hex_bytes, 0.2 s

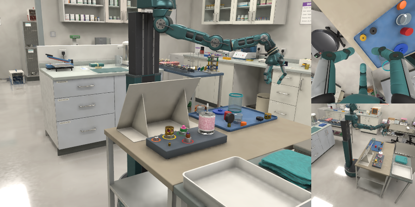R 666 279 1552, 0 100 0, -85 0 53, 50, tips 0 -34 153, 29 17 152, -29 17 152. Base. Camera 508, 0 26 97, 100 -1 0

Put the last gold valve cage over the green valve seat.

80280387B800800800A95800800800800800800800800800800800800
